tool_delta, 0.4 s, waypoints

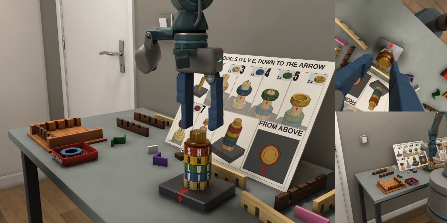R 44 186 672, 0 100 -1, -84 0 54, 46. Base. Camera 340, 0 24 97, 100 0 0

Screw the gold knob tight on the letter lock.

R552505443499500500529 B500500500
